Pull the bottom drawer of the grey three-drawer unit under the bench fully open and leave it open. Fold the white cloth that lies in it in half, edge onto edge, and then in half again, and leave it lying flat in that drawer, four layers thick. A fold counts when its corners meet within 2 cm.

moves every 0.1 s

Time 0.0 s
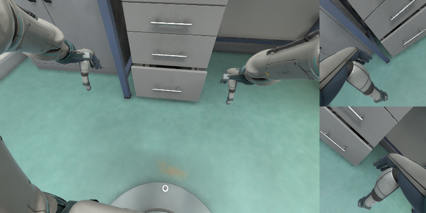C553 R569612350500600500506500600093t515490622i521603619m504605623r487605619l472601598e552515257 L440592350500600501493501400093t515510622i521397619m504395623r487394619l472398598e469509256

Rt500501500i500502499m500503499r500503499l500501499
Rt503516500i501509496m500514496r499511495l497507496
Rt503518502
Rt504532503i501508496m500511497r499509495l497505496
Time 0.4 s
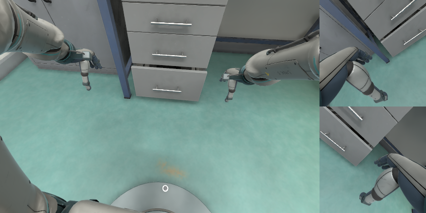C553 R569612350500600500506500600093t517505623i522611616m504617620r487615615l469607595e552515257 L440592350500600501493501400093t515510622i521397619m504395623r487394619l472398598e469509256

Rt503534500i501508496r499506496l499502498
Rt503532498i501508496
Ri501507496
hold
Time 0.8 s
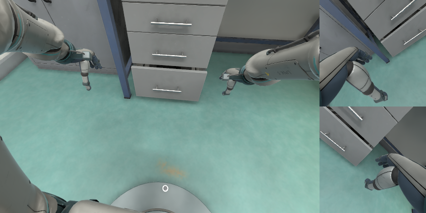C553 R569612350500600500506500600066t521540623i523620611m504620619r486620612l468609594e552515257 L440592350500600501493501400093t515510622i521397619m504395623r487394619l472398598e469509256

hold
Rt501500500
Rt500499500
hold
Rt500500499
hold
Rt500502499e505499499
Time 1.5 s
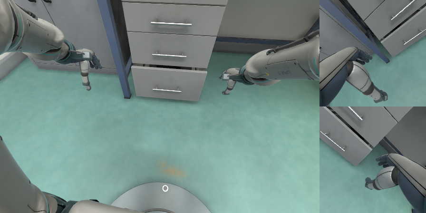C553 R569612350500600500506500600065t521541621i523621610m504620619r486620612l468609594e552515257 L440592350500600501493501400093t515510622i521397619m504395623r487394619l472398598e469509256

Rt500503499e512499498
Rt500503499e516499497
Rt500503499e517499497
Re516499497
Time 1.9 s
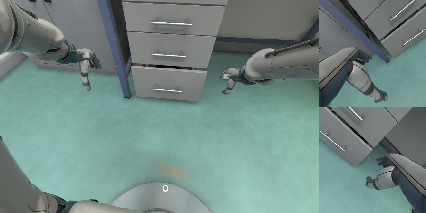C553 R569612350500600500506500600062t521544620i523621610m504620619r486620612l468609594e558515256 L440592350500600501493501400093t515510622i521397619m504395623r487394619l472398598e469509256

Rt501502499e514500498
Rt501502499e514500498
Rt501502499e514501498
Rt500502499e514501498
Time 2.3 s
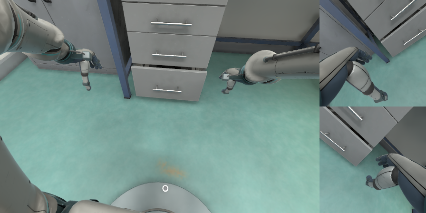C553 R569612350500600500506500600060t522546619i523621610m504620619r486620612l468609594e564515255 L440592350500600501493501400093t515510622i521397619m504395623r487394619l472398598e469509256

Rt500502499e514502498
Rt500502498e514502498
Rt500502498e515502498
Rt500502498e516503498
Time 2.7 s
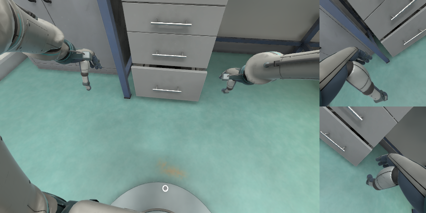C553 R569612350500600500506500600057t522549617i523621610m504620619r486620612l468609594e570516254 L440592350500600501493501400093t515510622i521397619m504395623r487394619l472398598e469509256

Re518504497
Rt500501499e520506497
Re522507497
Re525509497
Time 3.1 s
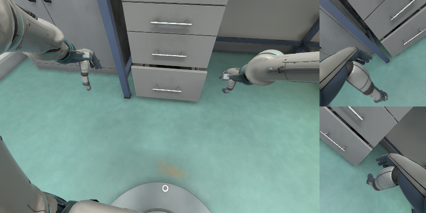C553 R569612350500600500506500600055t522551616i523621610m504620619r486620612l468609594e579518253 L440592350500600501493501400093t515510622i521397619m504395623r487394619l472398598e469509256

Re528511497
Rt500500501e531515497
R500500499t500499501e533520497
R499500500e530521498
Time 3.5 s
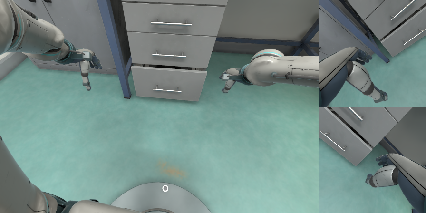C553 R569612350500600500506500600056t523550617i523621610m504620619r486620612l469609593e592524252 L440592350500600501493501400093t515510622i521397619m504395623r487394619l472398598e469509256

R495502503e515514503
R490505506499500500500t498500500
R479511511497500500500
R470515516497501500500t501501499
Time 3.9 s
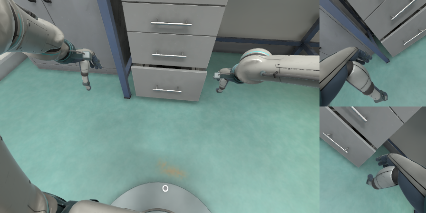C553 R563616354500600497507503600056t521550617i523621610m504620619r486620612l468609593e593528257 L440592350500600501493501400093t515510622i521397619m504395623r487394619l472398598e469509256

R464518518497501500500
R460519520497501501500e472512533
R459521521496501501500e473517533
R459521522496501501500e470519532
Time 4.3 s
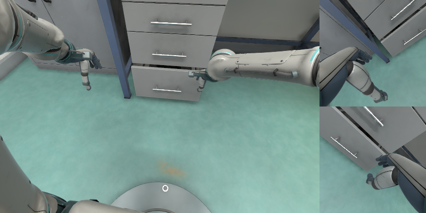C553 R545624362500600491508509599055t523551616i523621610m504620619r486620612l469609593e580533271 L440592350500600501493501400093t515510622i521397619m504395623r487394619l472398598e469509256

R459520522497501501500e469521530
R460520521497501500500e470524526
R460520521497501500500t496500500
R460520521497501501500t495499501
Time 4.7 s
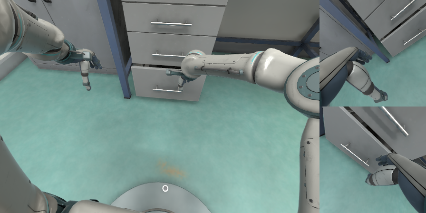C553 R528633372499599485510515598055t521551616i523621610m504620619r486620612l468609593e566544283 L440592350500600501493501400093t515510622i521397619m504395623r487394619l472398598e469509256

R459521522497501501500t496497502
R461522521497501500500t498496502
R470526520498500500500t498495503e471547513
R482530517t499496502e478547510
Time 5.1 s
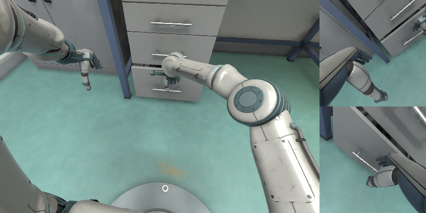C553 R513644380498598481511520597060t518546619i523621610m504620619r486620612l468608593e551562291 L440592350500600501493501400093t515510622i521397619m504395623r487394619l472398598e469509256

R494532513t504498501
R499530508
R502525504501501500500t504502499
R501523502
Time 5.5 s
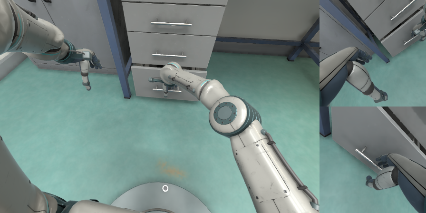C553 R512655383498598481511519597060t522546619i523621610m504620619r486620612l468609593e545576292 L440592350500600501493501400093t515510622i521397619m504395623r487394619l472398598e469509256

R501518501500500500500t501503498
R500514500t500503498
R500507500t500503498m500499500
Rt500502498m500498500
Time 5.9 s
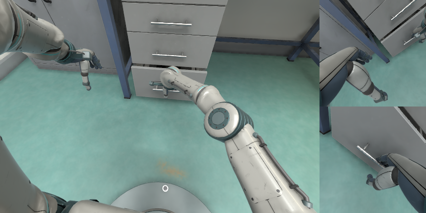C553 R512661383498598481511519598057t522550617i523622610m504620619r486621611l468609593e544582292 L440592350500600501493501400093t515510622i521397619m504395623r487394619l472398598e469509256

Rr500497502
Ri500501499r500494504
R500501498i501502498
R499500494498500501500t500500501i501503498m501500501
R499499488496500501500i500499500m501501501
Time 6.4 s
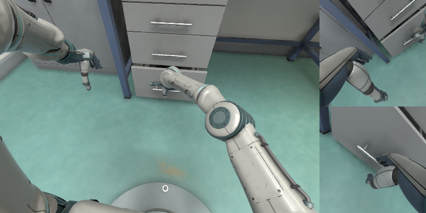C553 R512660382498598481511519597057t523550616i524624608m504621618r486621611l469609593e544580292 L440592350500600501493501400093t515510622i521397619m504395623r487394619l472398598e469509256

R497499480494500501500i499498502r501493504
R496499473494500501500t497499500m500498502r501491505
R495499462495500500500t496497501m500495502r501490505e518465499
R494500452496501500500t496496502i500498502m500494502r500491505e517458495
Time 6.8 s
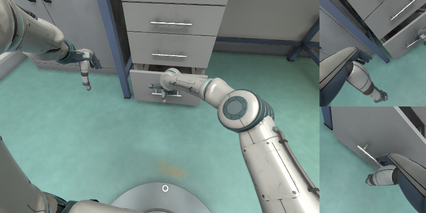C553 R511659372498597475510525596058t520549617i523623609m504622619r486621612l468609593e550569292 L440592350500600501493501400093t515510622i521397619m504395623r487394619l472398598e469509256

R493501447i500496502m500497500r500492504e511457492
R494500445497500500500t499497502i500498501m499499499
R495500446496500500500t500497502r500495502
R494500447t504498501i501501500m499500499r500497501
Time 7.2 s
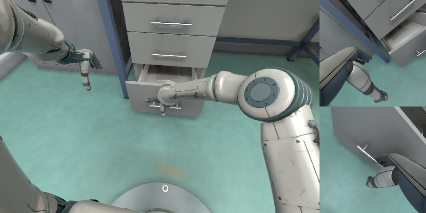C553 R508659350497596472510528595060t518546619i523620610m504619618r486619613l468609593e552552288 L440593350500600501493501400093t515510622i521397619m504395623r487394619l472398598e469509256

R494500447497501500500t504500500i500499501m500501499r500498501e494471486
R495500447497501500500m501501500r500498502
R495500447497500500500t501502498i500496502m501501501r501494504
R495500446496500500500t500502498i500497502m501497503r500494504e485476484
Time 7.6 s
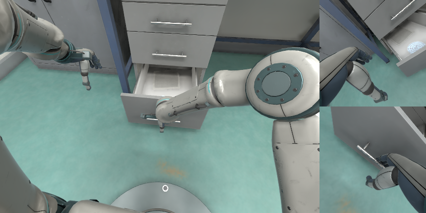C553 R506658330497595470510530595061t522546619i524622609m504621617r486622611l468609593e547539281 L440592350500600501493501400093t515510622i521397619m504395623r487394619l472398598e469509256

R495501446t500503498i499497502r500493504e493482487
R495501447497501500500t500504498r499492504e499486490
R495501446496501500500t501504498i498499501m499498501r498497501e502490492
R495501447m498498500r497499500e501491493
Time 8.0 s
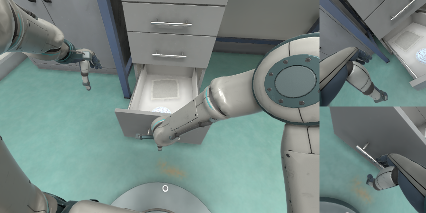C553 R503658305496594466510534594055t522550617i524620611m505619620r487619613l468609593e545532276 L440592350500600501493501400093t515510622i521397619m504395623r487394619l472398598e469509256

R495500447497500500500t500501499i498500499m498499499r496500500e503494496
R495500449497500500500i498502498m498500498r496501500e499494496
R496501458497501500500i499503498e495495495
R498501468t500499501i500503498r500499501e498499498
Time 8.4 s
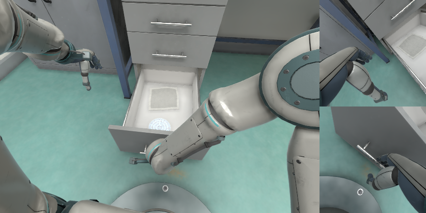C553 R501658285497593464510536593056t522551616i522623609m503620617r483622611l469609593e544529273 L440592350500600501493501400093t515510622i521397619m504395623r487394619l472398598e469509256

R499500478i502503498m501499501r502497502e503502502
R499500483i501498501m502498503r504499500e504502503
R498501486t497501500i501497503m503494505r504502498
R498501489t496499500m502494504r503504497
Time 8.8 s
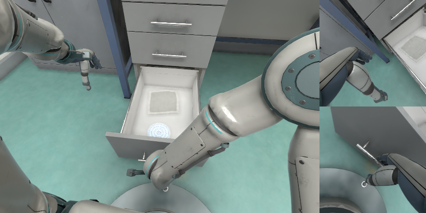C553 R500657278497593464510536593059t522550617i523624608m504623617r487625609l468609593e544529274 L440592350500600501493501400093t515510622i521397619m504395623r487394619l472398598e469509256

R498501491t497498501i500496503m502490505r501503498l499499501
Rt498497501i500491506m501484506r499501499l497498502
R499501493t498497502i500487508m500484507l495497503
Rt498496502l495497502
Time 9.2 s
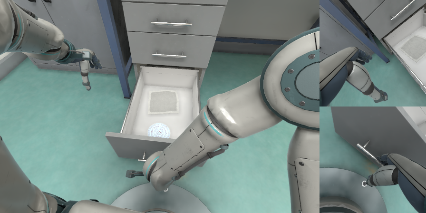C553 R500657278497593464511536593063t518547618i524625608m505625617r487628607l466608594e544529273 L440592350500600501493501400093t515510622i521397619m504395623r487394619l472398598e469509256

R499501493t498474505i498477512m499479506r501474512l506490507 Lt500493500i500506502m500507500r500507500l500505503
R499498496499500501500t498462504i498476512m499478506r501472513 Lt500488500i500511503m500512500r500512500l500508504
R499493498i498477511r501478510 Lt500489500i500511503m500512500r500511500l500509504
R499485496 Lt500489500i500510502m500512500r500511500l500509504
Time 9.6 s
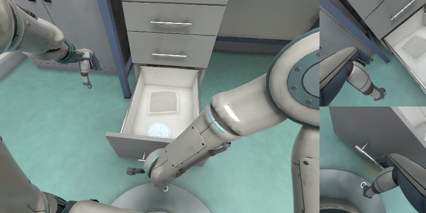C553 R500656279496593464510536593086t516515623i523617613m504615620r487615614l470599600e545528273 L440592350500600501493501400079t515500622i521406622m504406623r488405620l472406602e469509255

R499475495 Lt500488500i500510501m500512500r500511500
R498464494500500500500t500499500m500487504r500487505e523481483 Lt500490500i500512501m500512500r500511500l501506502
R498457493t500499500e529481481 Lt500492500i500514500m500512500r500510500l501509503
R499452499499500500500t500501500i499496502r500497501e535484479 L503503501t500494500i500512500m500512500r500511500l500510502
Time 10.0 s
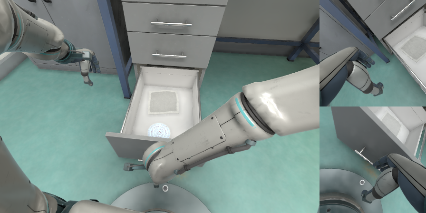C553 R500643278496593463510538592079t515509623i521601620m504604623r487603619l472598601e556522267 L440592350500600501493501400053t515488622i521420623m504420623r488418620l473415605e469509256

R500448499498500500500t500502500m500498500r500498501e538487477 L507506502500501500500t500495500i500509500m500505500r500511500l500509502
R500445499498500500500t500503499i500493502m500490499r500488500l500491504e538490476 L512510504500503500500t500494500i500505500m500505500r500506500l500509501
R500448503t500504499i500490502e531494479 L517514505500504500500t500493500m500503500r500504500l500506501
R501459519503500499500i500489502m500490499r500491499l500490504e521497486 L522518507500505500500t500501500m500501500
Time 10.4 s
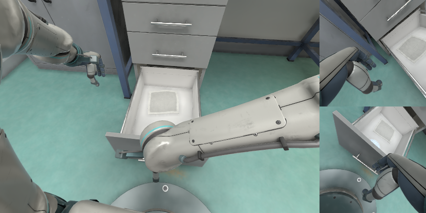C553 R500620278495592461510539591068t516512622i521594622m504595623r487593620l472591604e571517257 L445596352500600501489501401037t515481622i521429623m504428623r488428620l472426607e468509258

R503474536507500499500t499503500i500490501m500488500r500490500l501489503 L526522508500506500500t501492498i500507499m500505499
R505488546509500499500t499503500i500484500m500488500r500488500l501489503 L528524509500506500500t500496500i500501500m500501500
R506496551510500499500i500486500m500488500r500488500l500490502e498504508 L529523509500506500500t501487497i500506499m500504499
R509503553509499499500t500503500i500488500m500488500r500489500l500491501e499508514 L530524509500506500500t499501500i500497500m500499500
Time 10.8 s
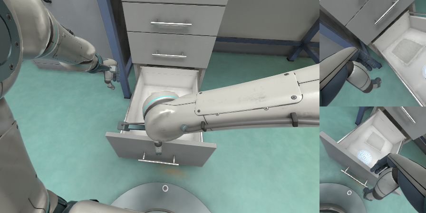C553 R502613294497596471511529595051t515515622i521579623m504583623r487582620l473580607e573518257 L455605355500600500481500402029t516476622i521432623m504431623r488429620l472427608e467511264

R512508552508498499500t500504500i500495500m500489500r500495500l500495501e501512517 L530525510500506500500t499501500
R515512550506498500500t500505500i500497500m500495500r500495500e505516519 L529524510500506499500
R517516549504498500500t500507500m500496500r500497500l500499500e507519520 L528524509500506499500t500501501
R518517549503497500500t501510497i500492499m500496499r500497500e507521521 L527525509500506500500m500499500
